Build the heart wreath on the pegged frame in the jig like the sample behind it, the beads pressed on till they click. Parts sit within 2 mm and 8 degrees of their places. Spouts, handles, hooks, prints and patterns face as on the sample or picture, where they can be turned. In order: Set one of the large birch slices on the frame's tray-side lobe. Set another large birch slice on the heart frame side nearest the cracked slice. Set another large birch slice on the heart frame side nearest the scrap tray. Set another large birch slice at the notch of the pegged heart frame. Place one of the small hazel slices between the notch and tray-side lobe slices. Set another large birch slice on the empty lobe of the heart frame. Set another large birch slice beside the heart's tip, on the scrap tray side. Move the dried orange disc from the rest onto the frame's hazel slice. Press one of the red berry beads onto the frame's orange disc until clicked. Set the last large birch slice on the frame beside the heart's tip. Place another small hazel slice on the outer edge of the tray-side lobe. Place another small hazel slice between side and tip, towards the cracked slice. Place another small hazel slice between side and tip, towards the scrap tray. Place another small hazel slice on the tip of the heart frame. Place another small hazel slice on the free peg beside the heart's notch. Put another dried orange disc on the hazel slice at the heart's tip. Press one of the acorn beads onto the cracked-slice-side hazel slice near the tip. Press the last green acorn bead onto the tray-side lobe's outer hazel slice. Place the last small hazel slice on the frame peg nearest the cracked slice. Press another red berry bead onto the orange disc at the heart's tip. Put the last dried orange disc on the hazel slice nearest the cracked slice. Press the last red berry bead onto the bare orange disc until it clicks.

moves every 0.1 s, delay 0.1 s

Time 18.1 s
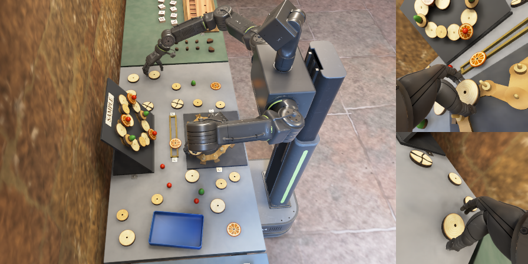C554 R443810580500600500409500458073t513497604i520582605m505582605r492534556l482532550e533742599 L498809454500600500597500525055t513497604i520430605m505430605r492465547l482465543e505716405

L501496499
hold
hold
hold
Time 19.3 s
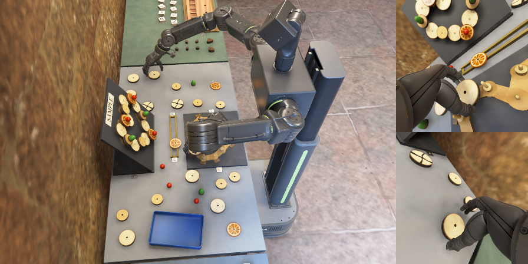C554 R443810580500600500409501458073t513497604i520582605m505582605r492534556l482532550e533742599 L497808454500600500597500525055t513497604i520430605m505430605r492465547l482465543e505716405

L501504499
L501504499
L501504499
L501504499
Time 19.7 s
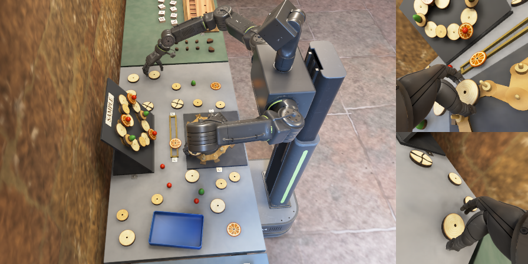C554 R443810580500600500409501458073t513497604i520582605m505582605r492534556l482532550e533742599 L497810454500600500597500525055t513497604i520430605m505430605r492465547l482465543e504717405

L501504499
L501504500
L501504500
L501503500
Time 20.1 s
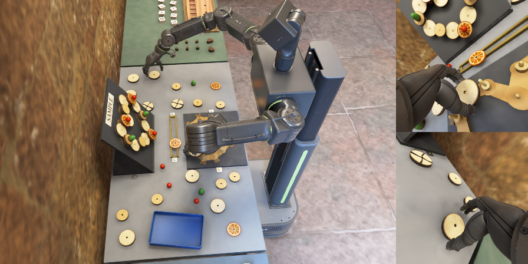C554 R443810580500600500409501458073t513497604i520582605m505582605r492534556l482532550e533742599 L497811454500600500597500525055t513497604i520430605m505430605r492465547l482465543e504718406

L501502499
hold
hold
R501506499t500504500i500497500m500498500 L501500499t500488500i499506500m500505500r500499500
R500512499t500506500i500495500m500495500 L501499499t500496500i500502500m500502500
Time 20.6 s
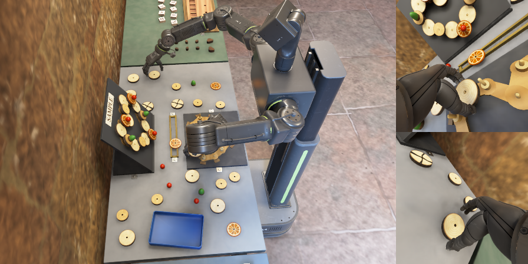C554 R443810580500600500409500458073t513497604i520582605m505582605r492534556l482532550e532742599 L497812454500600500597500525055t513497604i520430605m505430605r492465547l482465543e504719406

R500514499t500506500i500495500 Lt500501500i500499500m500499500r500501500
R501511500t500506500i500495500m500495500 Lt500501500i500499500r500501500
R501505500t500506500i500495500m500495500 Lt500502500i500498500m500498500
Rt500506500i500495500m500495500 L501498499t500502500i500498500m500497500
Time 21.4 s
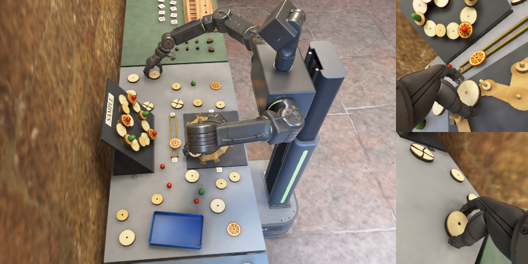C554 R442815580500600500409501458057t513504604i520575605m505574606r492534556l482532550e531744598 L497809454500600500597500525072t513505604i520420605m505421605r492465549l482465543e505715404

R501494499t501517499i499492500m500493499 L474487458t500498500l501502505
R502486497t501517499i499491500m500492499l501500498 L467492447500501500500r500500502e532494439
R508474493500497500500i499490500m500491499r500500498l501500498 L462497441500502500500r500500502l501501503e539509431
R518467488500494500500r500500498 L461499438500503501500e545519429
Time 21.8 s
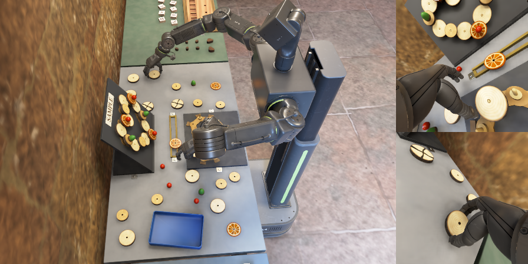C554 R443813579500600500409501458055t513507604i520574605m505574605r492534553l483533548e532742599 L488805441500600500597500525073t513503604i520418605m505418605r492466553l482467549e514712386

R533469478500487500500r500500498l500500498 L461499438500503501500r500500502e546525438
R547479470500481500500 L462499438500503501500e546527447
R556489463500477500500i500491500m500492499r500500498l500500498 L461499438500504501500r500500501e543528457
R560496460500475500500 L460500437500504501500e537526467
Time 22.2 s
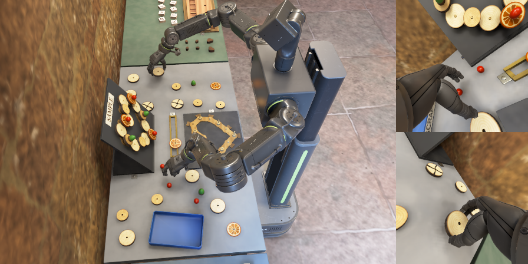C554 R453804572500600501416500445055t513506604i520574605m505573605r492534551l482533546e542737604 L475805421500600500598499521073t513503604i520418605m505418605r492466555l482468550e529720368

R562499459499475500500 L460500437500504501500e532525475
R562500459499474499500r500501498l500501499 L461500438500503501500e522522484
R562500459499474499500 L461500438500503501500e513517491
R561499458499474499500 L461499439500503501500e502506499
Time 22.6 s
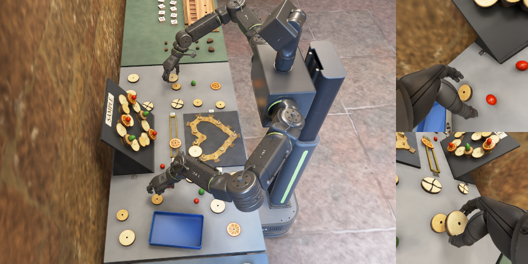C554 R470804561499600501432500427055t513506604i520574605m505574605r492534549l482533545e549735606 L464805403501600501598499517073t513503604i520418605m505418605r492466555l482468550e537726362

R561500457499474499500 L460499439500504501500e494505503
R560501455500474499500 L460499440499504501500e489507506
R556500452500474499500r500501499l500501499 L459499440499504501500
R553500448500474499500 L460501441500503501500
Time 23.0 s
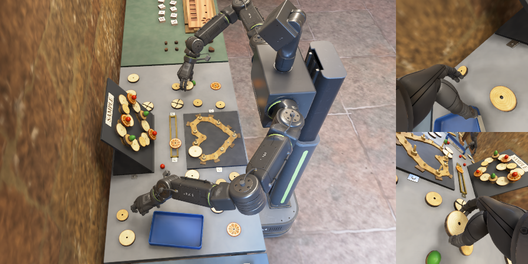C554 R492804545499600501459501409055t513506604i520574605m505574605r492534548l482534544e555733608 L449805380501600500599499512073t513503604i520418605m505418605r492466555l482468550e536729362

R548500444499474499500 L463505446500502501500
R542500440499474499500 L468510454500502501500
R534500436499475499500 L477514469
R528501433499474499500 L487515483
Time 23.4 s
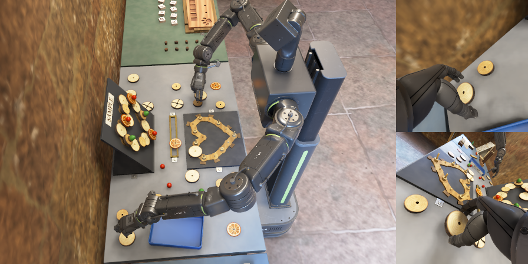C554 R507804527499600501487501401055t513506604i520574605m505574605r492535547l482535543e548737606 L437807362500600501600499510073t513503604i520418605m505418605r492466555l482468550e529736368

R522502436499475500500e442529472 L494512495
R518504443499475500500e443525468
R513506458500480500500e456520472
R508508473500486500500
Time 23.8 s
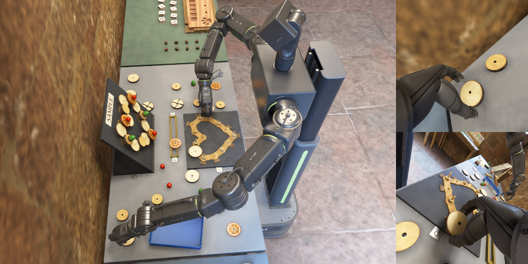C554 R514805507500600500516500401055t513506604i520574605m505574605r492535547l482535543e530746596 L435811359500600500600500509073t513503604i520418605m505418605r492466555l482468550e527739370

R505506487500492500500
hold
hold
R501500500
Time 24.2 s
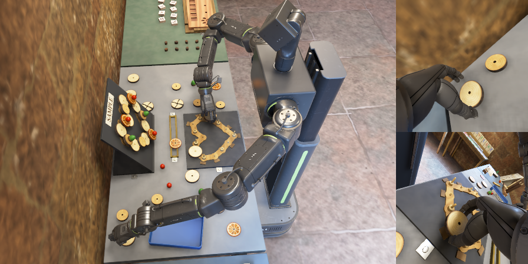C554 R515807502500600501525501403055t513506604i520574605m505574605r492535547l482535543e526748593 L435811359500600500600500509073t513503604i520418605m505418605r492466555l482468550e527739370

hold
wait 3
R500499502
L502498502
hold
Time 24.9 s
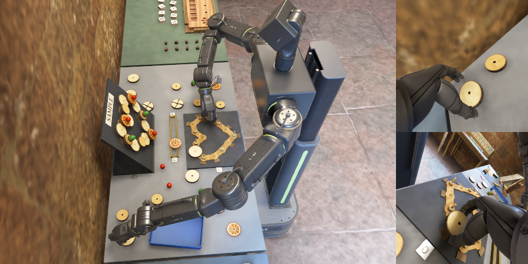C554 R515807502500600501525501403055t513506604i520574605m505574605r492535547l482535543e526748594 L435811359500600500600500509073t513503604i520418605m505418605r492466555l482468550e527739370

hold
hold
L501499500
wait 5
R501501500
R500504501
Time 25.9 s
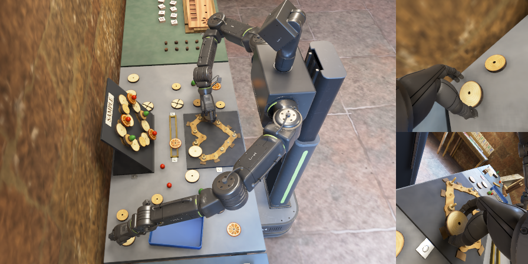C554 R515807502500600501525501403055t513506604i520574605m505574605r492535547l482535543e526748594 L435811359500600500600500509073t513503604i520418605m505418605r492466555l482468550e527739370

R500506501
R500507501
R501507501
R501507501
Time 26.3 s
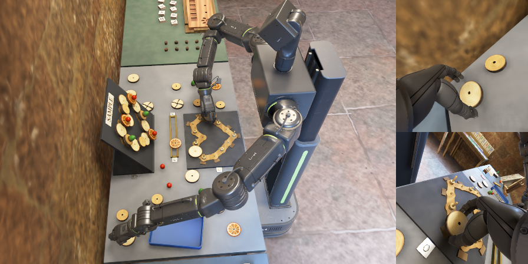C554 R515809502500600500525500403055t513506604i520574605m505574605r492535547l482535543e526749593 L435810359500600500600500509073t513503604i520418605m505418605r492466555l482468550e527739370

R501507500
R501507500
R501505500
R501503501
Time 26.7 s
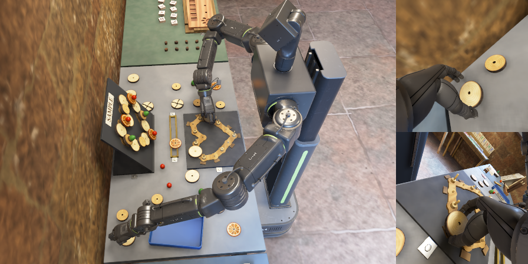C554 R515811502500600500525500403055t513506604i520574605m505574605r492535547l482535543e526750593 L435810359500600500600500509073t513503604i520418605m505418605r492466555l482468550e527739370

hold
hold
Rt502513499i499493500m500494500r500501499 L501506501t500496500i500504500m500503500
R501500500t501504500i500498500m500498500r500501500 L501513501t500494500i500506500m500505500
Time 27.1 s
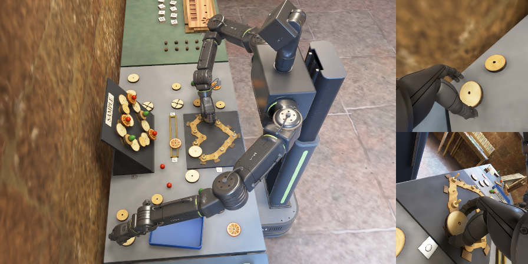C554 R515811502500600500525501403055t513506604i520574605m505574605r492535547l482535543e527750593 L435811359500600500600500509071t513503604i520419605m505418605r492466555l482468550e527739370

Rt500499500i500501500m500501500r500499500 L501515501t500494500i500506500
Rt500499500i500501500m500501500r500499500 L501512501t500494500i500506500m500505500
Rt500498500i500502500m500502500 Lt500494500i500506500m500505500
R501498501t500498500i500503500m500503500 Lt500494500i500506500m500505500
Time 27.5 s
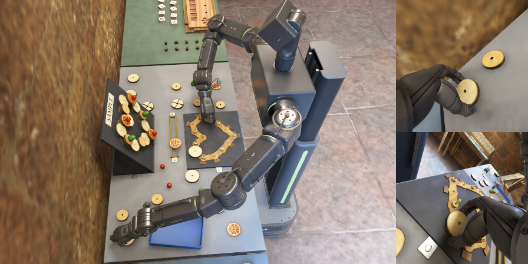C554 R515811502500600501525501403059t513504604i520575605m505575605r492535547l482535543e527750593 L435815359500600501600500509059t513496604i520426605m505424605r492466555l482468550e526742371

R501492501t500494500i500506500m500506500r500500501l500500501 Lt500499500i500501500m500505500
R499485501500501500500t500493500i500506500m500506500r500499503l501498502 Lm500505500
R491480504499508500500l500498504 Lt500498500i499502500m501500500
R480480509499516500500r500499505l500499503 L502499500t500491500i499505500m500502500
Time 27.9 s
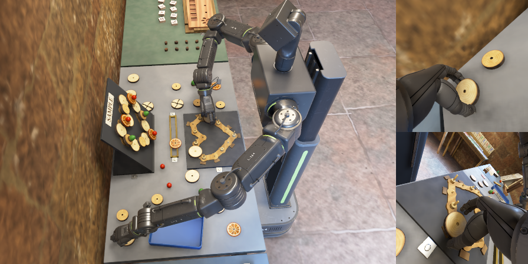C554 R514808503500600500524500403072t513497604i520582605m505581605r492534550l482533545e527749594 L435815359500600500600500509058t513497604i520426605m505427605r492466555l482468550e526742372

R462484516499522500500l500500502 L502494500t500485500i499507501m500505500r500500498l500500498
R448491522500524500500r500500503l500500501 L502487501500501500500t501482499i500509500m500507499
R439495526500525500500r499501503l500500501 L502475502500505500500r500500498l501500498
R436498528500525500500r500500502l500500501 L505464505500511500500i499510500m500508499r500500498l501500498
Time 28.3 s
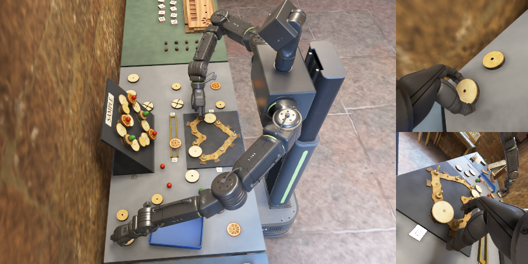C554 R499804508500600500498500400073t513496604i520582605m505582605r492534554l482533547e530745597 L435812359500600500600500508055t513494604i521426605m505427605r492466553l482468548e527740370

R435499528500525501500l500500501e497494499 L514456515500517500500r500500498e519476480
R435499528500525501500r500500501l500500501 L526455526500521500500r500500498l500500498e530474475
R435499528500525501500l501500502 L538466539500524500500e537477473
R435499528501525501500 L547480548500525500500r500500498l500500498e539484475
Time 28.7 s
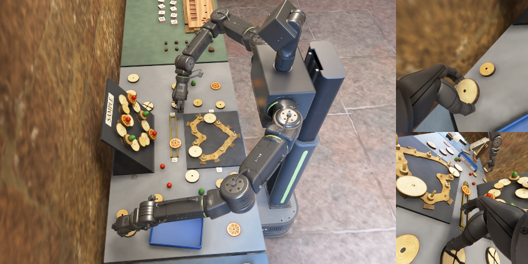C554 R478804517501600499470500405073t513496604i520582605m505582605r492534555l482533549e529744596 L441799366500600500599500487055t513494604i520427606m505427605r492466551l483468546e535732363

R434499528501525501500 L551492553501526500500
R434500528501525501500l500500501 L552497555501525500500
R434500528500525501500 L553499555501525499500r500499498l500499499
R434500528500525501500 L553499556501525499500
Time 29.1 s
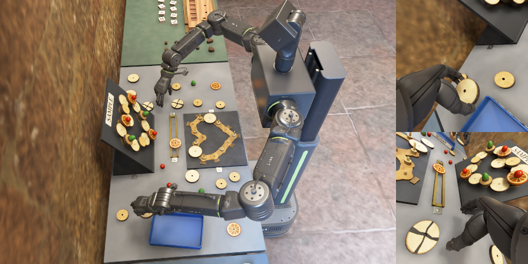C554 R456804527501600500445500417073t513496604i520582605m505582605r492534556l482533550e524745593 L457797383499600499591501460055t513494604i520427606m505427605r492466549l483467544e547730356

R435500528501526501500e475500479 L553500556501526499500
R435500528501526501500 L553500556501526499500
R435500527501525501500 L553500555501525499500r499499499l500499499
R436501527501525501500 L553500555501525499500
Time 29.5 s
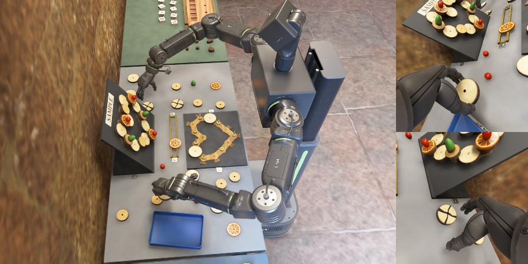C554 R434804536501600499423500436073t513496604i520582605m505582605r492534556l482533550e515745585 L474797401499600500576500435055t513494604i520427606m505427605r492465548l482466544e554731354

R443502524501525501500 L553499555501525499500
R453504520501526501500 L553499556501526499500e501499499
R468507513501525502500 L553500555501525499500
R481508508501524502500 L553500555501525499500
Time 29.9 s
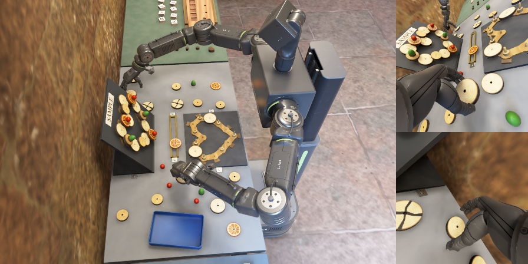C554 R417805543501600499408501460073t513496604i520582605m505582605r492534556l482533550e507746575 L490797419500600500555500417055t513494604i520427606m505427605r491464547l482466543e556731353

R491506503501517502500 L554500555500525499500
L554500555500526500500
L553504555501526500500e472502510
L550509553501525499500
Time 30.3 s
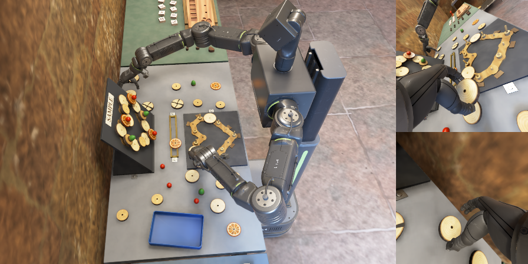C554 R415807543500600500403500474073t513496604i520582605m505582605r492534556l482533550e506747574 L507797437499600500530500404055t513494604i520427606m505427605r491464547l482466543e551731355

L542517544501525499500
L531524532501525499500
L519525519501523500500
R501499500 L510520509501519500500
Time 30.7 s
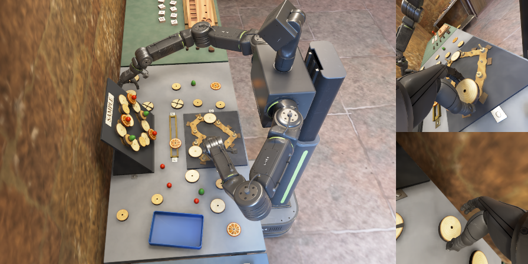C554 R415807544500600500403500474073t513496604i520582605m505582605r492534556l482533550e506747574 L518804449500600500502500400055t513494604i520427606m505427605r491464547l482466543e540734360

L505512504500512500500
hold
L502501501500502500500
L501500500
